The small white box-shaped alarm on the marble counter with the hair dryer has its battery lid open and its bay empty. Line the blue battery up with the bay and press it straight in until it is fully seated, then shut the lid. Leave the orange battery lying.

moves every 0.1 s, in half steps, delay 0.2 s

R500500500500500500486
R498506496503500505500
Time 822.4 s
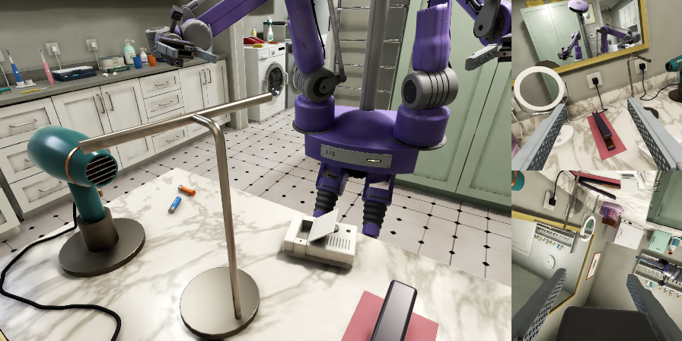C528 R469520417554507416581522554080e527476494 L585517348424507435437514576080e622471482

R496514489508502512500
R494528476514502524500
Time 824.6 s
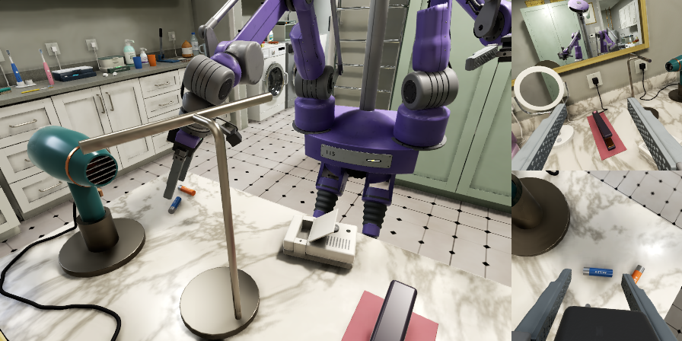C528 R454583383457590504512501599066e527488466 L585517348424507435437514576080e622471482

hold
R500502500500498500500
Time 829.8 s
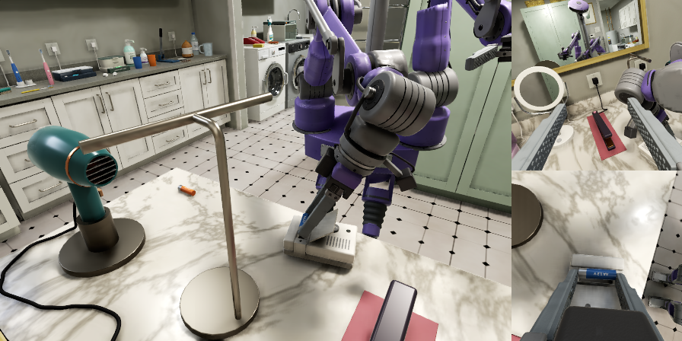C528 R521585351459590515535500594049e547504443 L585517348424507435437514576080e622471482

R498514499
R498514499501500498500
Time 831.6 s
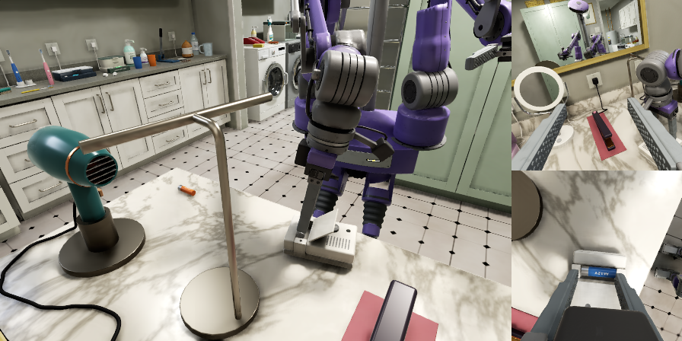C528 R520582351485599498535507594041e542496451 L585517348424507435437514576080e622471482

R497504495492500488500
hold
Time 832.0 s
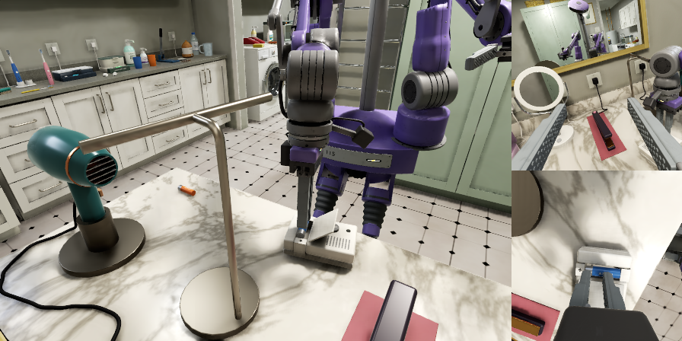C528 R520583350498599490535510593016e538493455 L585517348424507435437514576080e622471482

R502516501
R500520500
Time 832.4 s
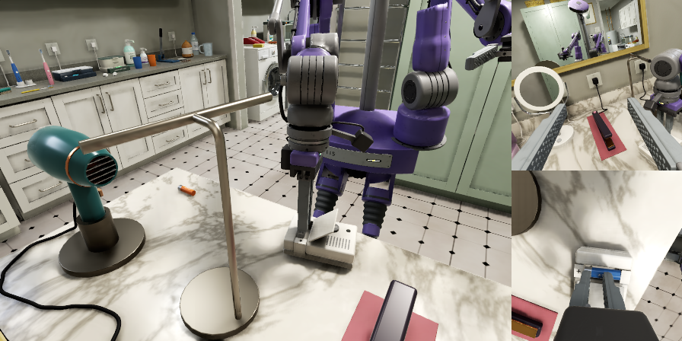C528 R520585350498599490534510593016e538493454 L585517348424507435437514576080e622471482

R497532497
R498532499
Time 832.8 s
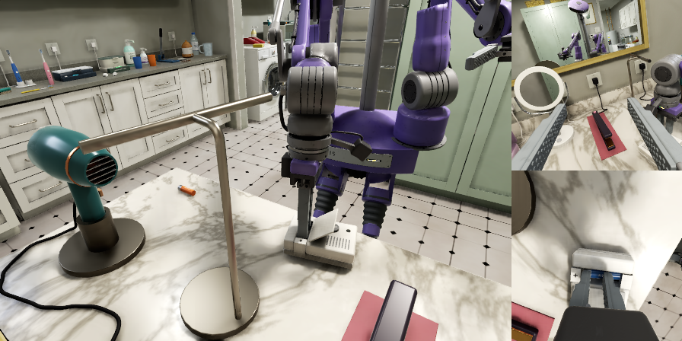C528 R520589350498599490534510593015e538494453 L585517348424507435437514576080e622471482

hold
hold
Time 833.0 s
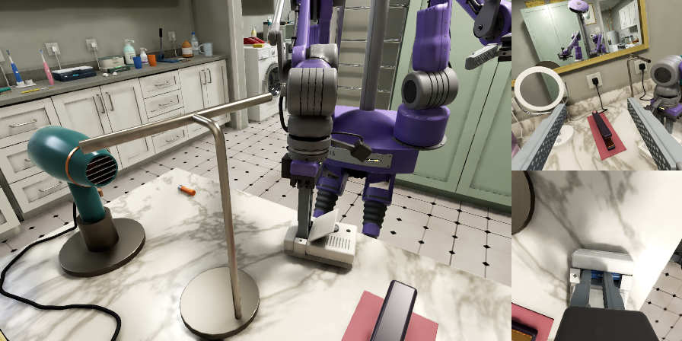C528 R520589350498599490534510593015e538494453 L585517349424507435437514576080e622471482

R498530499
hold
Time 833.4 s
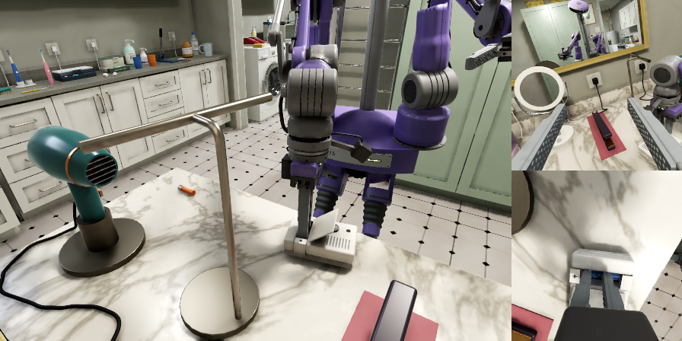C528 R520589350498600491534510593014e538495453 L585517349424507435437514576080e622471482

R498534499
R498534499
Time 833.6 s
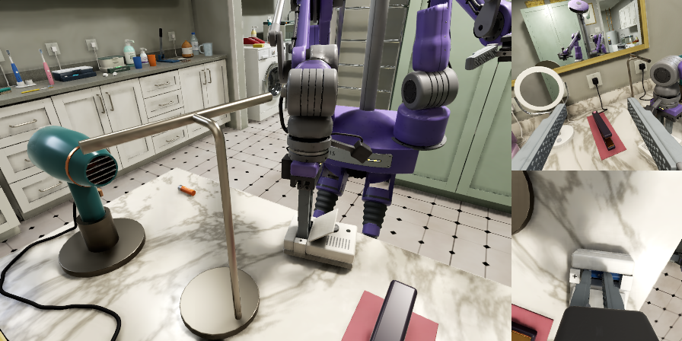C528 R520589350498600491534510593014e538495453 L585517349424507435437514576080e622471482

R498536499
hold
hold
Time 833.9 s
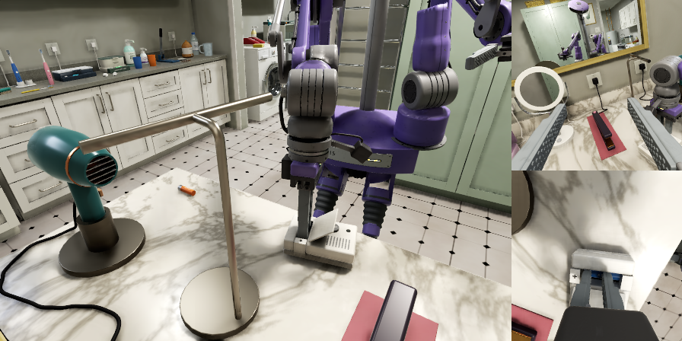C528 R520589350498600491534510593014e538495453 L585517349424507435437514576080e622471482

R500526500
R499514502
R500492503
R502470507
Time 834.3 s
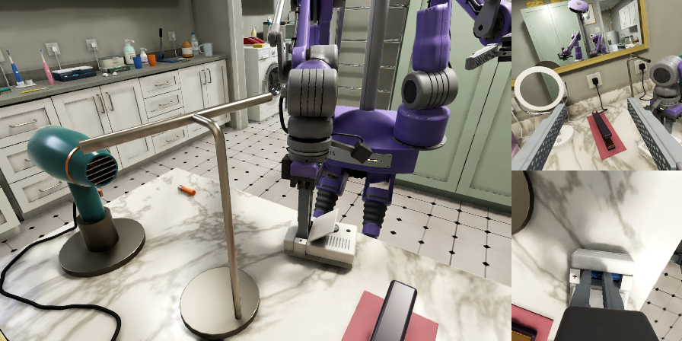C528 R520589350498600491534510593014e538495453 L585517349424507435437514576080e622471482

R507452504
R516448500
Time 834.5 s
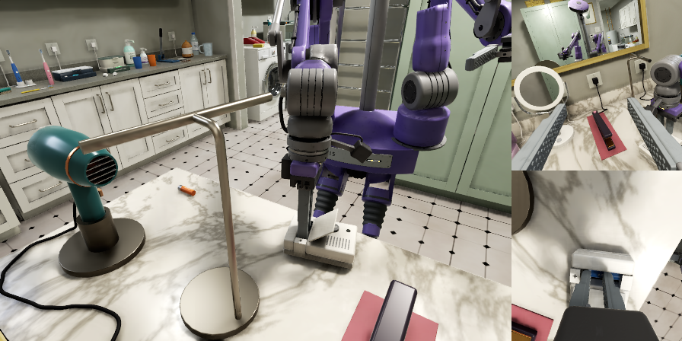C528 R520588350498600491534510593016e538494454 L585518348424507435437514576080e622471482

R530458492
R545470483
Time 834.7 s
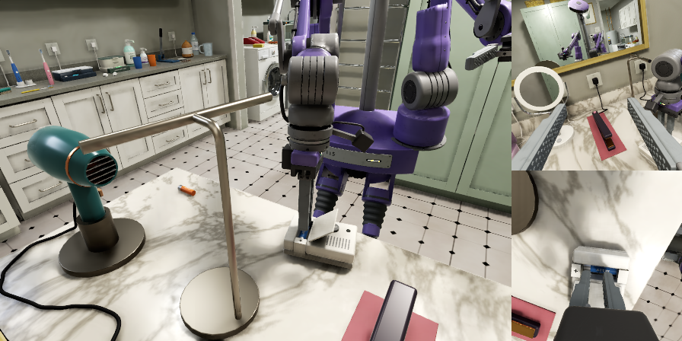C528 R521583351498599490534510593016e539492455 L585517348424507435437514576080e622471482

R556482479
R559494479
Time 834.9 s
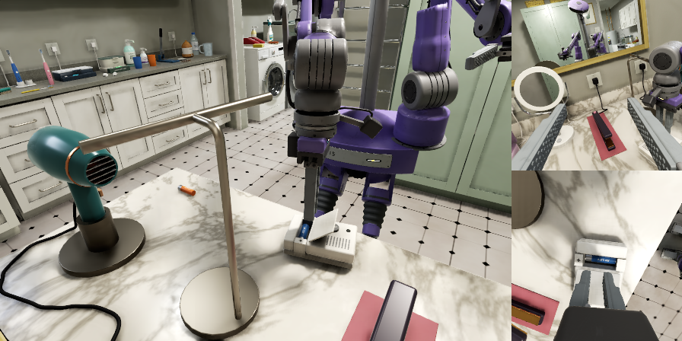C528 R524578350498599490534510593016e540491456 L585517348424507435437514576080e622471482

R548510483
R531522487
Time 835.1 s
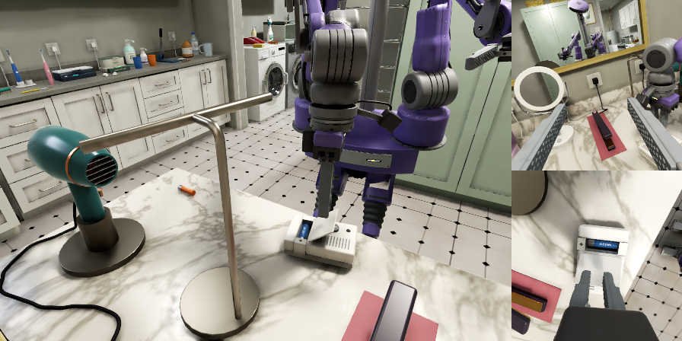C528 R530576348498599490534510593016e542492455 L585517348424507435437514576080e622471482

R512530495
R497530500
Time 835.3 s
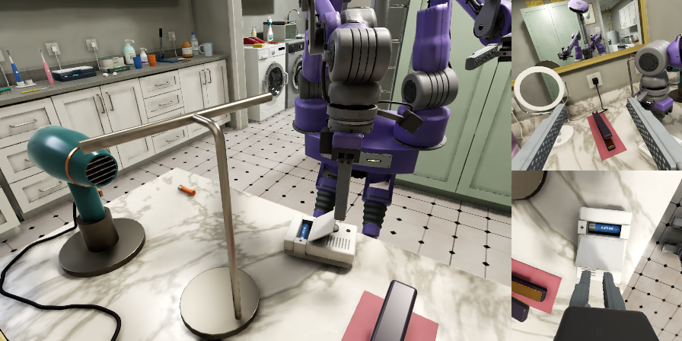C528 R535577346498599490535510593016e543493454 L585517348424507435437514576080e622471482

R488512505
R484490507
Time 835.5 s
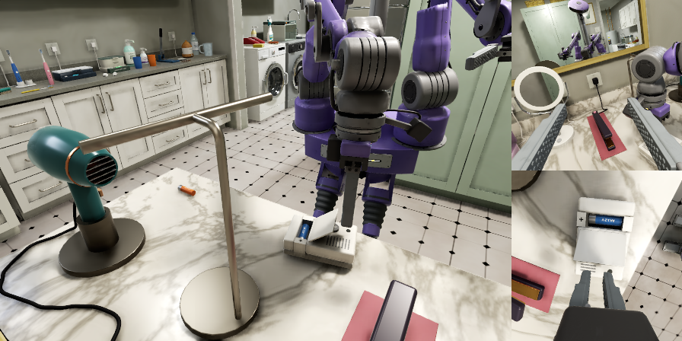C528 R537580345498599490534510593016e544494452 L585517348424507435437514576080e622471482

R478478508
R474478510
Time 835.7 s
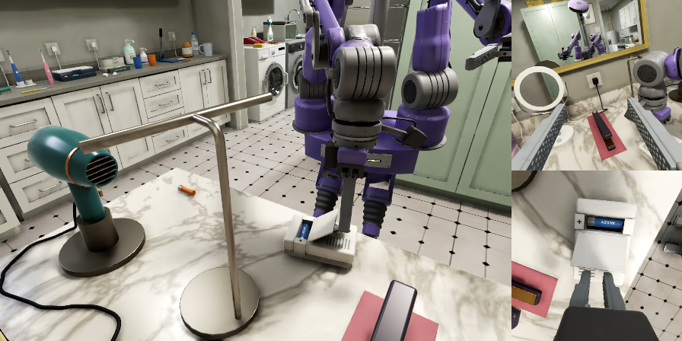C528 R536581345498599490534510593016e544494452 L585517348424507435437514576080e622471482

R467482512
R462488515
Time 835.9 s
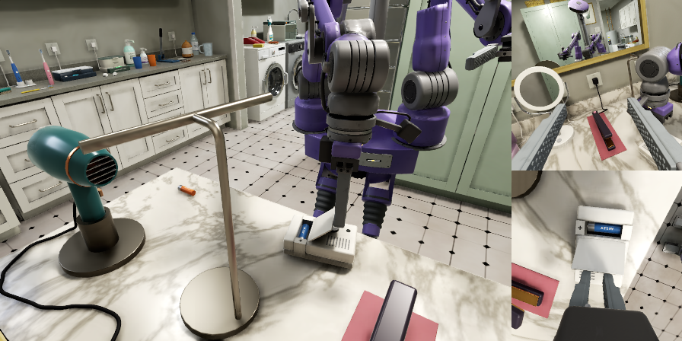C528 R534579346498599490534510593016e543493454 L585517348424507435437514576080e622471482

R458496517
R458506517
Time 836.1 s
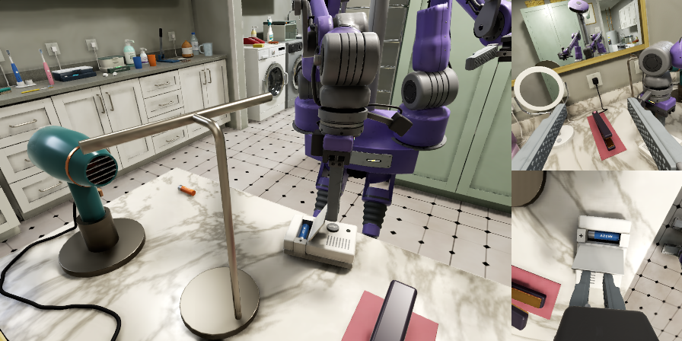C528 R530577348498599490534510593016e542492455 L585517348424507435437514576080e622471482

R459514515
R462520515
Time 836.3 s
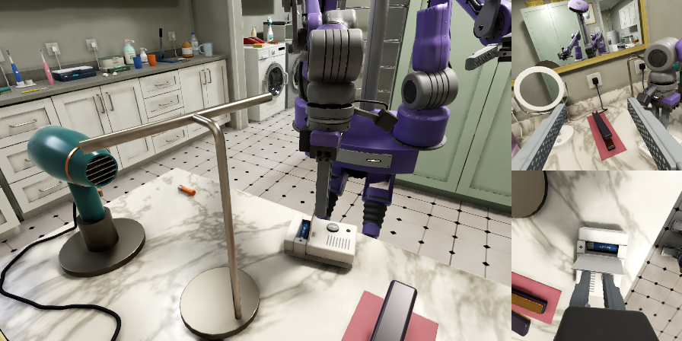C528 R526576349498599490534510593016e540491456 L585517348424507435437514576080e622471482

R469528513
R478532508
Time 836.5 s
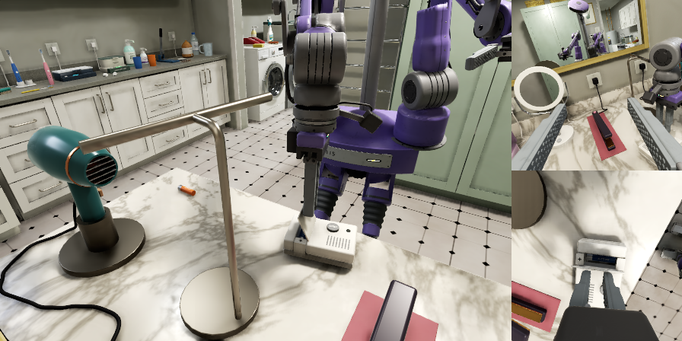C528 R521578351498599490534510593016e539491457 L585517348424507435437514576080e622471482

R489532504
R497528500
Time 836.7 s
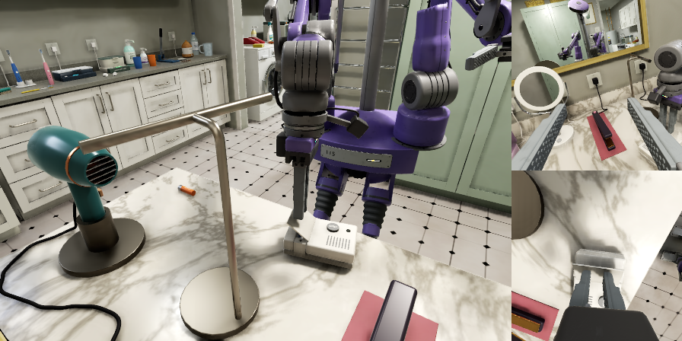C528 R518580352498599490534510593016e538491457 L585517348424507435437514576080e622471482

R500526500
R500522500
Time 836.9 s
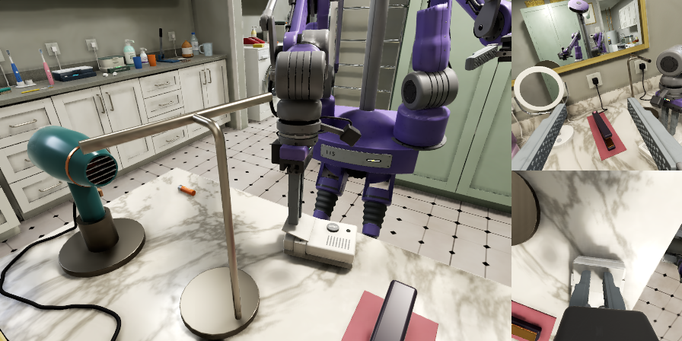C528 R516584353498599490534510593016e537491457 L585517348424507435437514576080e622471482

R501524498
R501526498
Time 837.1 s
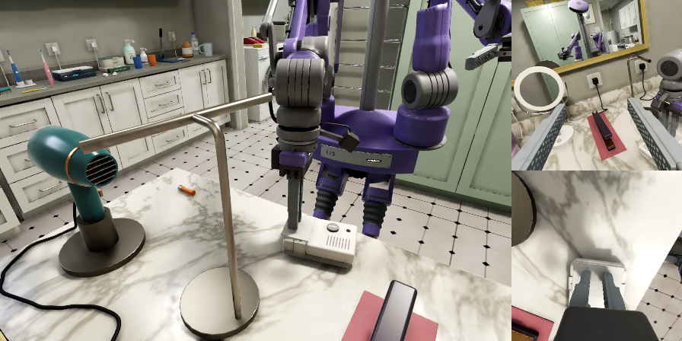C528 R516586353498599490534510593015e537492456 L585517348424507435437514576080e622471482

R501528498
hold
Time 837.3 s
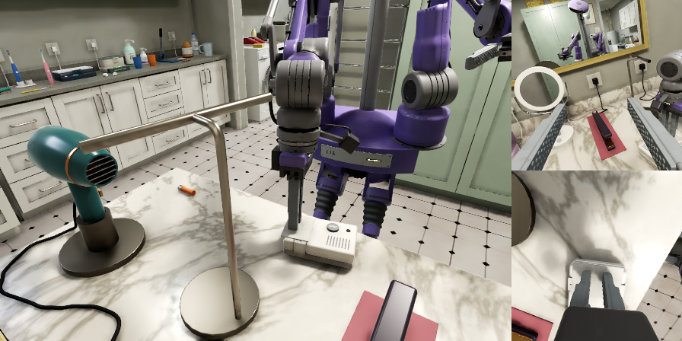C528 R516586353497599490534510593015e537492456 L585517349424507435437514576080e622471482

hold
R501516498
R500500500498500499540
R502474504492500501540
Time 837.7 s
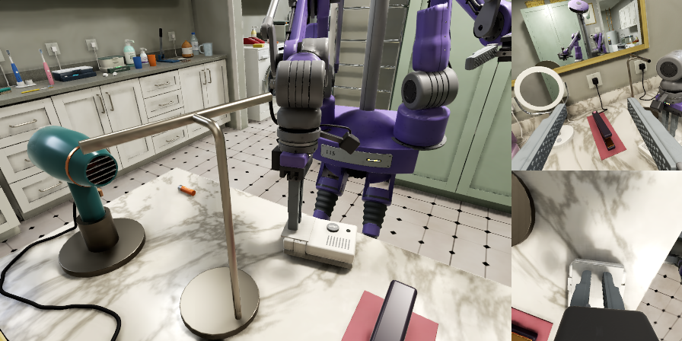C528 R516586353497599490534510593014e537492456 L585517349424507435437514576080e622471482

R502446510482500503540
R506430524474500507540
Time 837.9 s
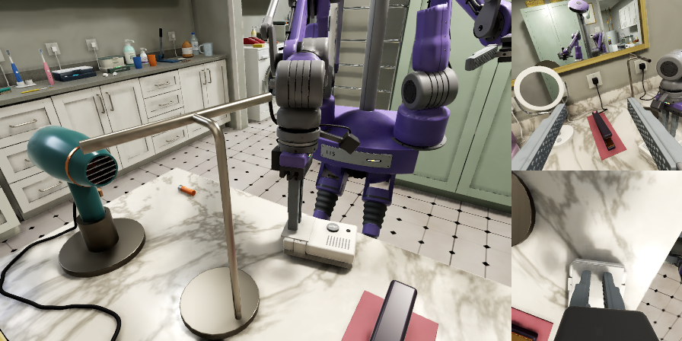C528 R516586353498599490534510593016e537492456 L585518348424507435437514576080e622471482

R506428534469502506540
R508438540469500506533
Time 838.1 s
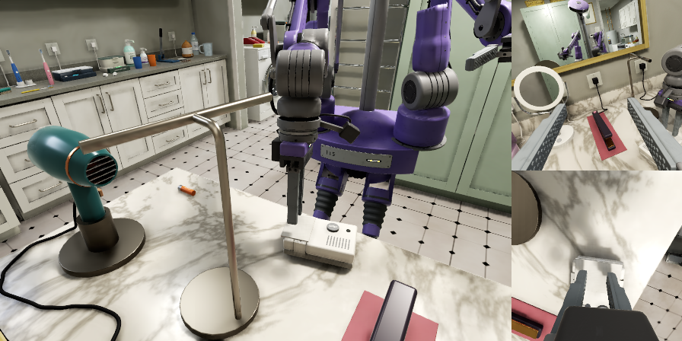C528 R516581354497599484534516593033e538488461 L585517348424507435437514576080e622471482

R508450543474500507500
R509464536481500505500
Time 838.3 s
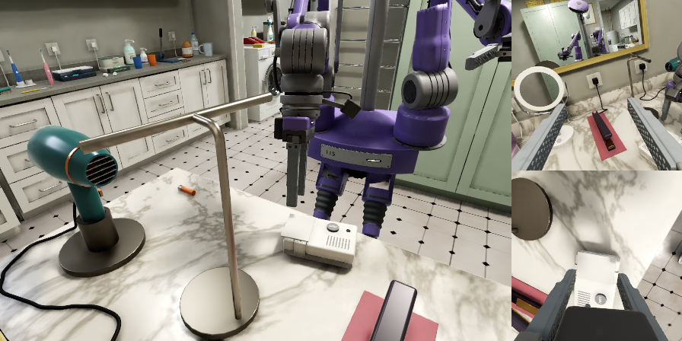C528 R517573357494596473534527590062e540481471 L585517348424507435437514576080e622471482

R506476524487500503500
R502490510493500502500
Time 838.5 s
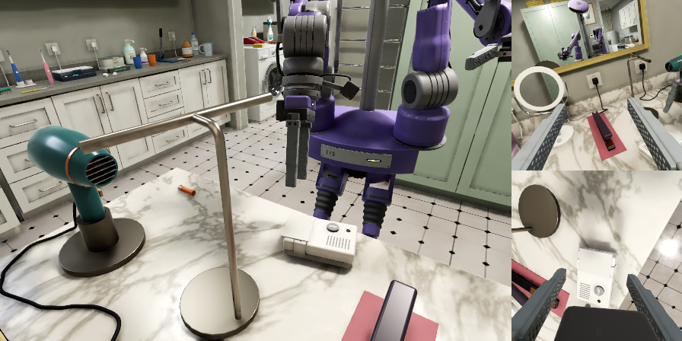C528 R518567362492593463533537587080e542476482 L585517348424507435437514576080e622471482

hold
hold
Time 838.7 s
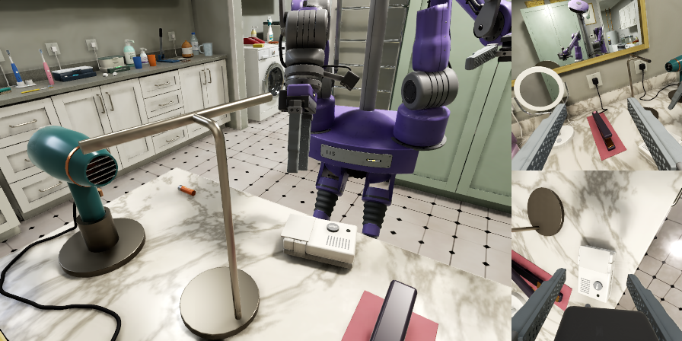C528 R519564365491590458533542584080e543474487 L585517348424507435437514576080e622471482

R500500500
hold
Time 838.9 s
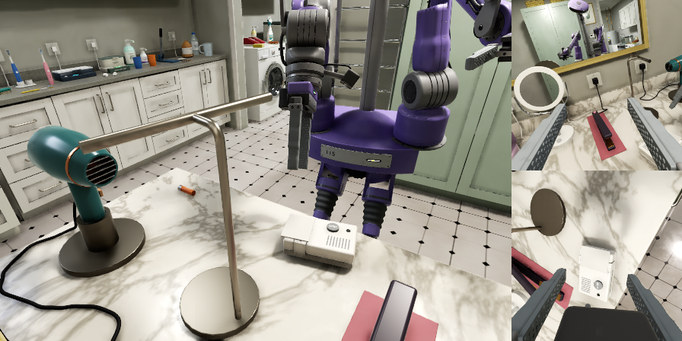C528 R519564365490590457533544584080e543474488 L585517348424507435437514576080e622471482

hold
hold
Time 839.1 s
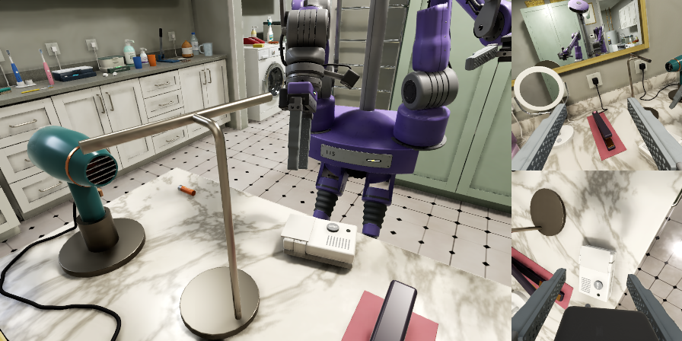C528 R519564365490590457533543584080e543474488 L585517348424507435437514576080e622471482

hold
hold
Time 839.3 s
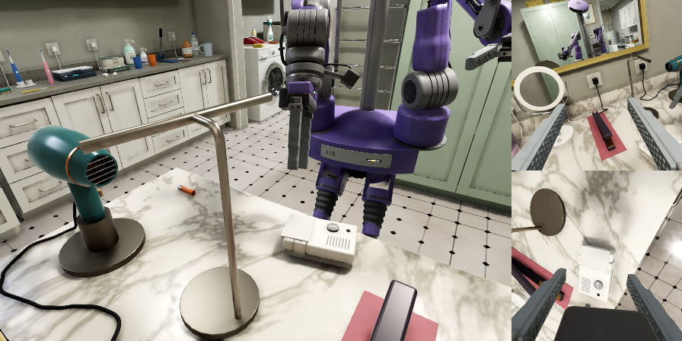C528 R519564365490590457533543584080e543474488 L585517348424507435437514576080e622471482

hold
hold
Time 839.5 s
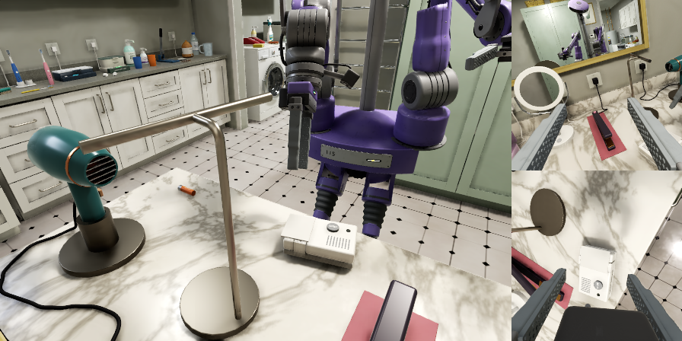C528 R519564365490590457533543584080e543474488 L585517348424507435437514576080e622471482

done
